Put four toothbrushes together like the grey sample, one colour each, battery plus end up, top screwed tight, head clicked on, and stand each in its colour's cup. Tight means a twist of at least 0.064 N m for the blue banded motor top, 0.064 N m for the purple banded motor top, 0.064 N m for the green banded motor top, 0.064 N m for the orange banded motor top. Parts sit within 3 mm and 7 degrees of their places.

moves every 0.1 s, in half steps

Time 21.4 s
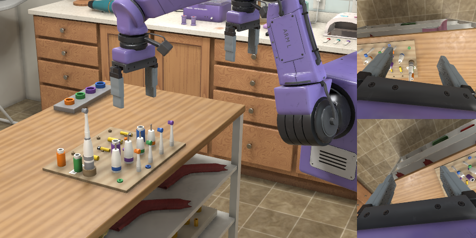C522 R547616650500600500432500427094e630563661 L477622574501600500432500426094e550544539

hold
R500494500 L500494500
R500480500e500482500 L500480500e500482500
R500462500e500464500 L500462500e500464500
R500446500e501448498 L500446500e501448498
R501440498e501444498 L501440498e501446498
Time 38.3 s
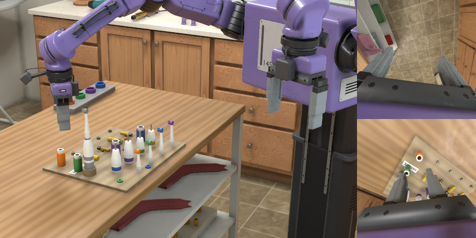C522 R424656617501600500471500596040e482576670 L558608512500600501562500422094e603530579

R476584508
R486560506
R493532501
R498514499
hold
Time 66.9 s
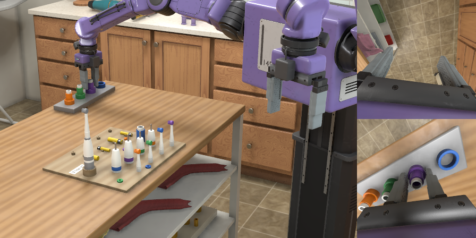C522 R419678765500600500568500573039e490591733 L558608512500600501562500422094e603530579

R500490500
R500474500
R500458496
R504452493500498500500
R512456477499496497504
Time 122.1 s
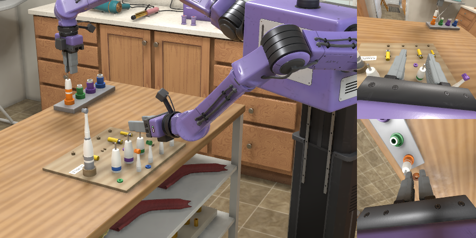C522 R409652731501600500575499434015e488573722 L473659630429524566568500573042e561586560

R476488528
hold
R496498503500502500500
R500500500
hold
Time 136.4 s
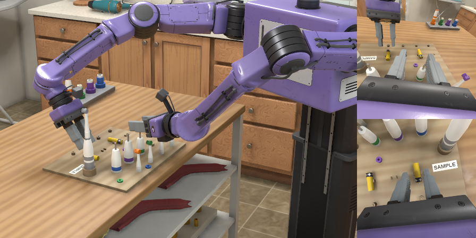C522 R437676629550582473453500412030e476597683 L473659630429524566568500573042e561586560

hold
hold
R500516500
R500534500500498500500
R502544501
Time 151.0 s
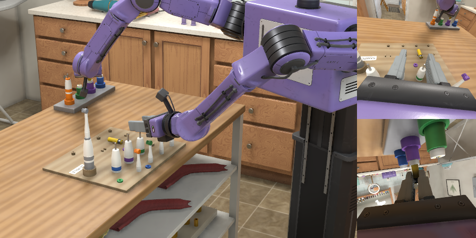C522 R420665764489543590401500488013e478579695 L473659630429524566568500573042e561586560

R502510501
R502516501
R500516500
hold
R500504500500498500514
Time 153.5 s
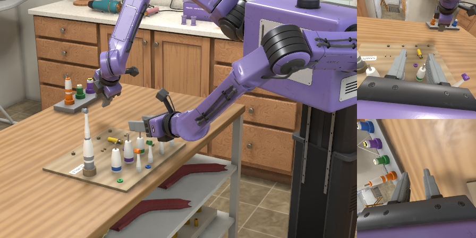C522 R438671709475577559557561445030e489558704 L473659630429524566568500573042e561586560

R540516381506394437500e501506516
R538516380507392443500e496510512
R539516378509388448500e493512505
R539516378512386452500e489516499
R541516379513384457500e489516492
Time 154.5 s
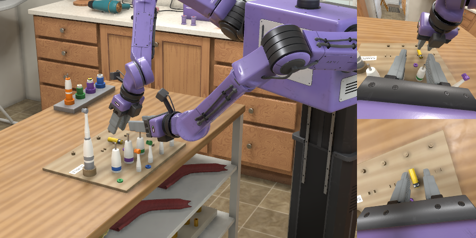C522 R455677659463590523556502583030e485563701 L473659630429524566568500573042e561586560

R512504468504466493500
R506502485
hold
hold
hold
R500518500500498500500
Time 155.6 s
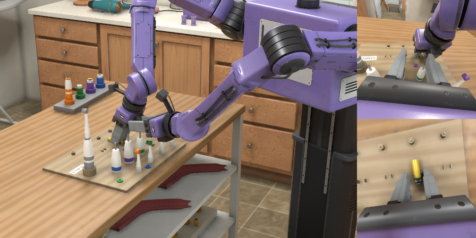C522 R456684655463591520546500589030e482568696 L473659630429524566568500573042e561586560

hold
R500500500499500502479
hold
R500500500500500500500
hold
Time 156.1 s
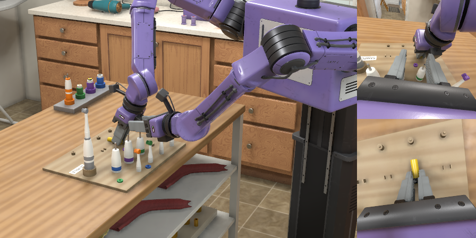C522 R456685656462591520546500589013e482569696 L473659630429524566568500573042e561586560

R500500500500500500495
hold
hold
R500484500500502500500
R500470504499508502500
R496462520495526504500
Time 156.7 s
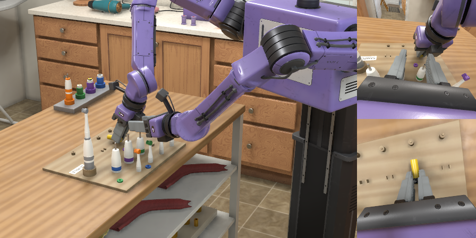C522 R456682656462590520548501587013e483567697 L473659630429524566568500573042e561586560

R492464545493546510500e516478529
R483470579488572519500e520478540
R475474607486592527500e521478545
R470476626484606535500e523478546
R469476635484612539500e523478542
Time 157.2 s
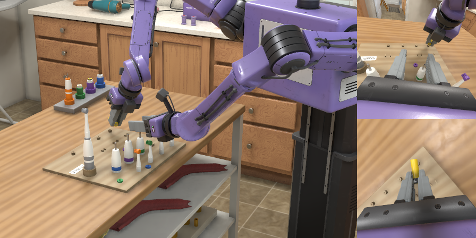C522 R451676675463587533587520545013e487562705 L473659630429524566568500573042e561586560

R469478640484612543500e524478535
R468478642484610548500e524478528
R467478643485608555500e522480523
R467476643486606561500e518482516
R467476643486604565500e514486512
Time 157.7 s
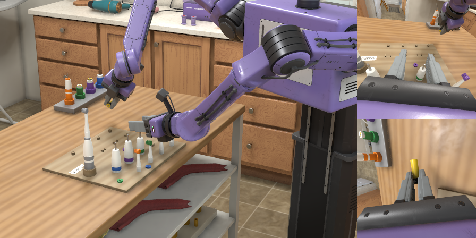C522 R445671705466579551578554469013e492558713 L473659630429524566568500573042e561586560

R467476641487602568500e511490510
R467476641487598572500e507494508
R468476642488596575500e504500509
R468474642488592579500e501502503
R467474641489590585500e491502482
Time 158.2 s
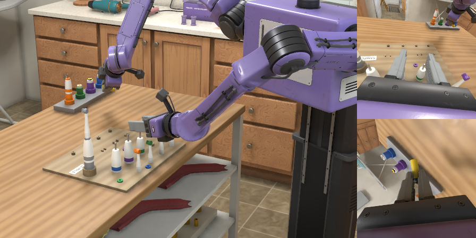C522 R438667735469567567503571430013e494557715 L473659630429524566568500573042e561586560

R467474641490584587500e486508484
R466472638490582592500e486518497
R468472639491576595500e488526514
R468474639492572597500e490534524
R471476632494566594500e488538527
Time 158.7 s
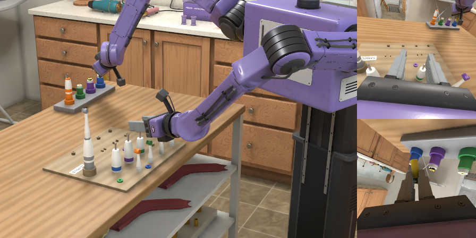C522 R431662764472552580424540448013e491561716 L473659630429524566568500573042e561586560

R473478619495556588500e490538528
R478480593497544571500e492532523
R482484568499530554500e495526518
R491490538499516531500
hold
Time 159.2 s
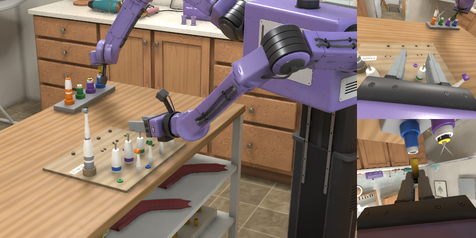C522 R427659780474543586405502470013e490567720 L473659630429524566568500573042e561586560

hold
hold
hold
R497512501
R499524502
R499530502
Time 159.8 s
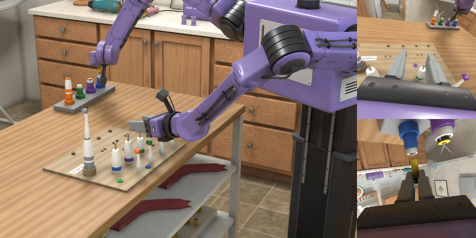C522 R427660781474543587404500471013e489569721 L473659630429524566568500573042e561586560

R499526502
R500516500
hold
hold
hold
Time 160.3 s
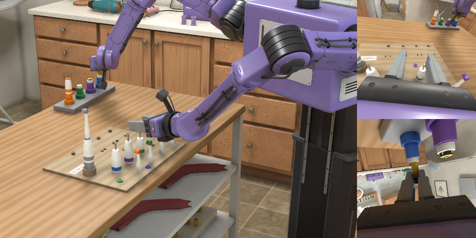C522 R427664781473542587404500471013e488572721 L473659630429524566568500573042e561586560

hold
R500506500 L513494489
R500514500 L526486476
R500518500 L547474454
R501518498 L562466442
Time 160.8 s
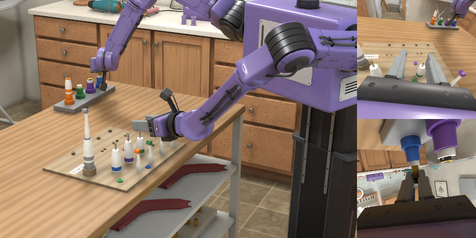C522 R427666781474543587404500471013e488573722 L476657626429524566568500573042e564583556

L571460434e557446444
R501506498500500500515 L572460436e561444449
R502502501500500500510 L559466448
R502500501 L543476462
R501488498500498496500 L525486479
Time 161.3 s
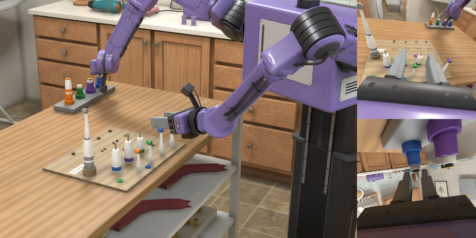C522 R427667781474542587404500471023e487575722 L490650614429524566568500574042e575573546

R502478492499494488517e508476497 L510494489
R508474472500488470500e512462490
R515478449500478453500e515454485
R528488417499466429500e517446477
R535494394498454413500e519444476
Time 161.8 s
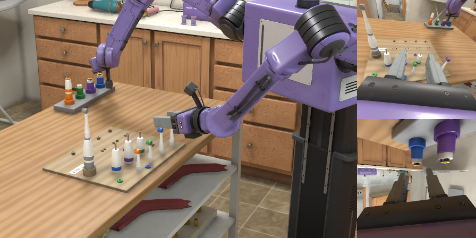C522 R429663774475549583411523460040e490567720 L491649613429524566568500573042e577573545

R542500377497446403500e523446478
R543502371495440402500e520448470
R543504367492434403500e518454466
R543504367491430405500e515456463
R544506365489426409500e517464473
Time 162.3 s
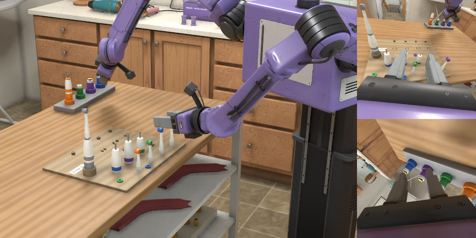C522 R438664747481568571470565430040e494556713 L491649613429524566568500573042e577573545

R546506366488424412500e517470477
R547506364486420416500e515478490
R547506364484416419500e513488509
R547504364482412423500e510502528
R544504365480410426500e505516541
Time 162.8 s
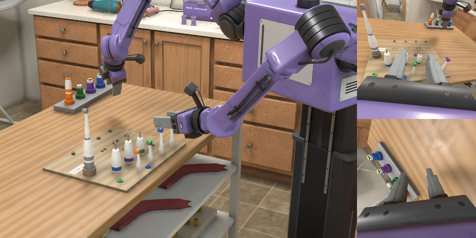C522 R448665719490583555552552432040e497552712 L491649613429524566568500573042e577573545

R544504365478408430500e500526543
R545504363475404435500e492536541
R545502363471402439500e487542538
R545502363469400443500e480550534
R545502363469400447500e473556526
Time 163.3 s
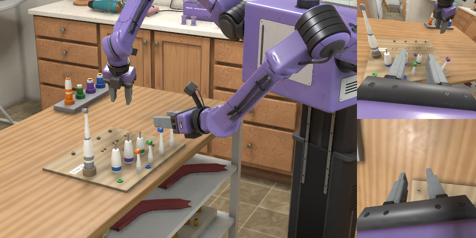C522 R456665693499593538597510477040e496558720 L491649613429524566568500573042e577573545

R548502362466398453500e469560515
R545502363463396458500e468558506
R543500371462400464500e469552495
R531500408472430476500e478536495
R517500450484464487500
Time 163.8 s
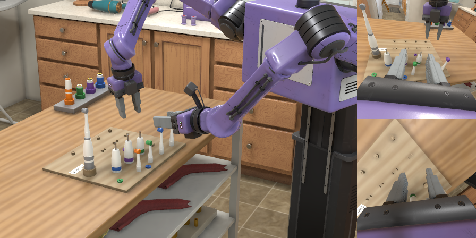C522 R466665663510598517582482554040e489569720 L491649613429524566568500573042e577573545

R506500485493488496500
hold
hold
R515500454484466492500
R529502411470432484500
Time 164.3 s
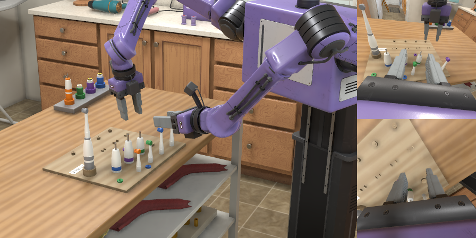C522 R467665660511598513577483562040e488570720 L491649613429524566568500573042e577573545

R537506382460408481500 L501500498
R535510390461410484500
R528516417467428489500
R519520447474448493500
R510516472484472496500
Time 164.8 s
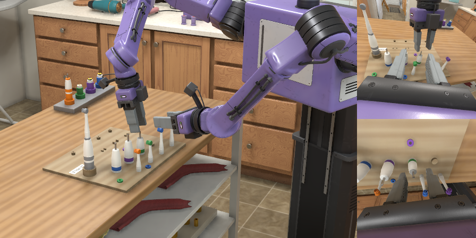C522 R474667640519598499531495595040e483576713 L491649612429524566568500573042e577573545

hold
hold
hold
hold
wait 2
R501500503
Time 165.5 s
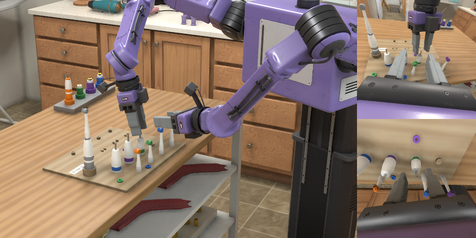C522 R474669638520598495523500597040e482577713 L491649613429524566568500573042e577573545

hold
R501500503500498500500
R500500500
hold
hold
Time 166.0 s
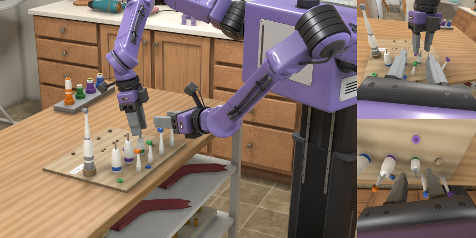C522 R474669638520598496522500598040e483577713 L491649613429524566568500573042e577573545

R500514500
R501530498e493518496
R502548501e489522490
R500554500
R500550500
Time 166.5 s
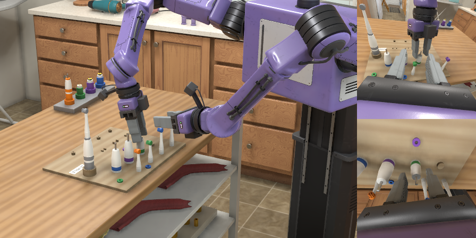C522 R475676638521598496522499598040e481580711 L491649613429524566568500573042e577573545

R500538500
hold
R500508500
hold
R500500500499500502473
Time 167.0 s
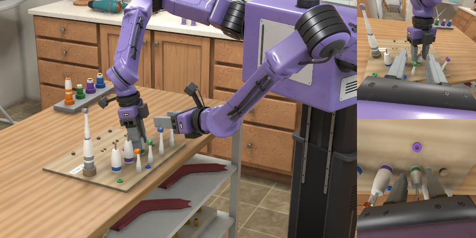C522 R475681638521598496522500598040e480582709 L491649613429524566568500573042e577573545

hold
hold
hold
hold
hold
R500484500501502498500
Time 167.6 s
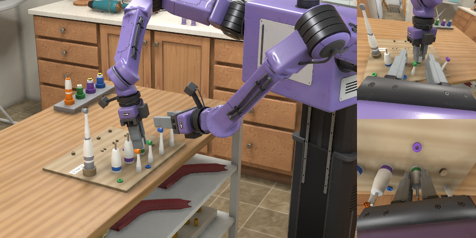C522 R475681638520598495522500598022e480582710 L491649613429524566568500573042e577573545

R499470502503506499500
R494462511504520500500
R486464527509540500500
R472470553518568500500
R457476577524592501500e525486552
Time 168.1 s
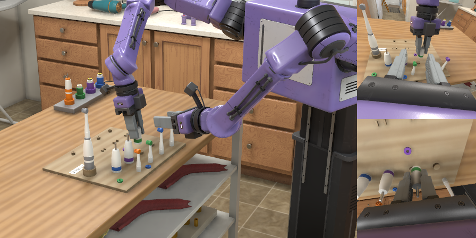C522 R471673644519598496548494588022e483578714 L491649613429524566568500573042e577573545

R447482596529610502500
R440484609529622504500
R438486614529626504500
R438486619529628506500
R436488618528630508500e533476536
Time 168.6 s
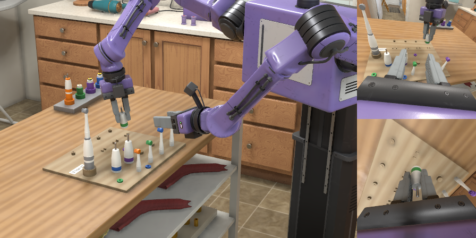C522 R459670667515599501598485515022e490575727 L491649613429524566568500573042e577573545

R436486618527630510500e531466523
R436486618527630510500e526458507
R435486619526630511500e521438482
R435486619525630513500e512420447
R434484621523630517500e506426437
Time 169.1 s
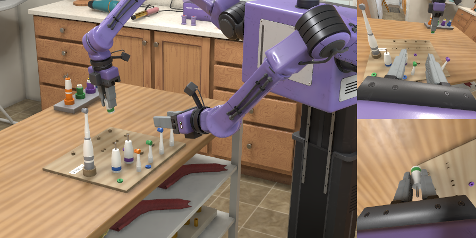C522 R445668692511599507568498427022e495565727 L491649613429524566568500573042e577573545

R433484618522630518500e502446445
R433484618519630519500e496472460
R434484617518628521500e490488468
R434486617517628523500e485498472
R436486618515628524500
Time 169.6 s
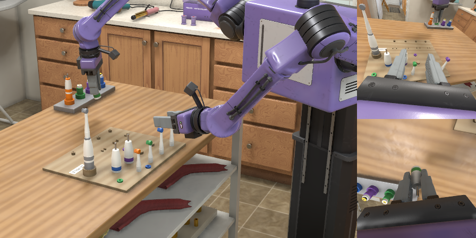C522 R431665717506599513478514403022e494558718 L491649613429524566568500573042e577573545

R437486616514628525500
R437484616513628527500
R436484613513624527500
R439486608510618528500e471546491
R444488597508606527500e471552503
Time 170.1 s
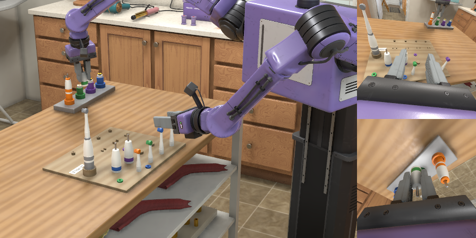C522 R419662738502598518412510454022e488565713 L491649613429524566568500573042e577573545

R458492580507584522500
R472494558505562516500
R485496533502534510500
R495498513502516505500
hold
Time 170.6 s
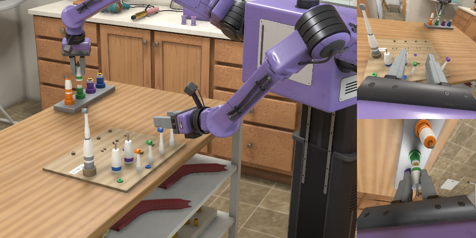C522 R412661750499598520400500496022e485571714 L491649613429524566568500573042e577573545

hold
hold
R501510498
R500520496
R500528496
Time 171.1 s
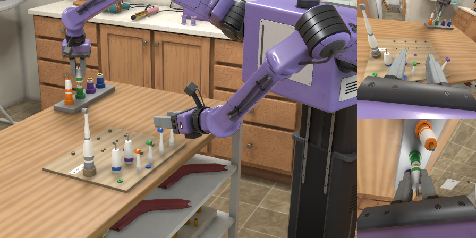C522 R413662750499598521400500497022e485572714 L491649613429524566568500573042e577573545

R499528497
R500524500
R500520500
hold
hold
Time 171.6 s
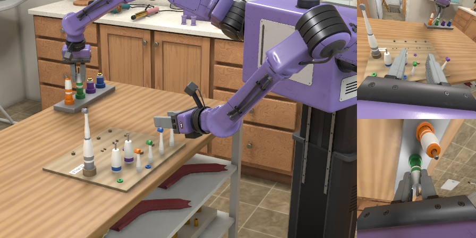C522 R412666750499598521400500497022e484575714 L491649613429524566568500573042e577573545

hold
R500506500498500499500
hold
R498506499
hold
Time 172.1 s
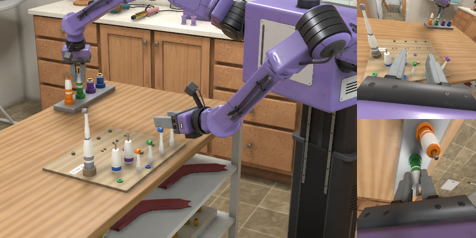C522 R412666749499598521400500496022e484575714 L491649613429524566568500573042e577573545

hold
R500502500
R500500500500500500514
hold
R500498500
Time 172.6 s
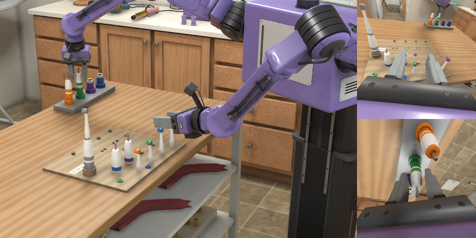C522 R412667749499598521400500496036e484575714 L491649613429524566568500573042e577573545

R502496501
R502494501
R502480501
R500464500
R500444500
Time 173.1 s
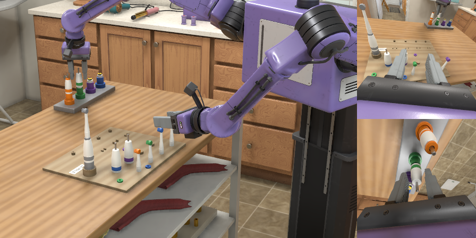C522 R412663750499598521400500496036e484573714 L491649613429524566568500573042e577573545

R500436500500498500500
R501446498499484497500
R501466498497464492500
R500482500499436486500
R500490500496412482500
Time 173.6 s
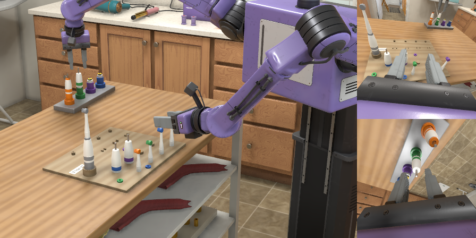C522 R412654749499598519404505472036e487568715 L491649613429524566568500573042e577573545

R500490500495392479500
R501490498496378478500e517508545
R503490499496372478500
R501490498495370479504
R500492500495370479500
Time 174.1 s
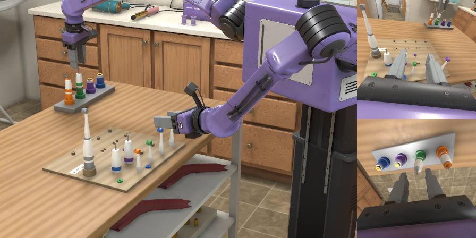C522 R412652749499599515464514408040e490570724 L491649613429524566568500573042e577573545

R500494500494370481500
R502496501496370482500e514524537
R501498503495370484500
R501498503497368485500
R500500504496368486500
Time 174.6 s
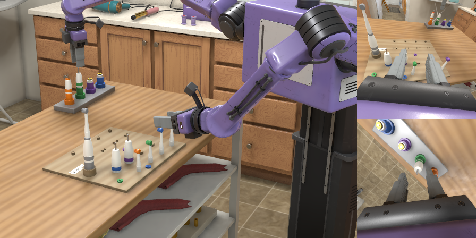C522 R412651750500599511557509418040e493575731 L491649613429524566568500573042e577573545

R501502503496368486500
R501504503495368488500
R501506503495368488500
R502508501494368490500e502518510
R500510500495368493500e499514506
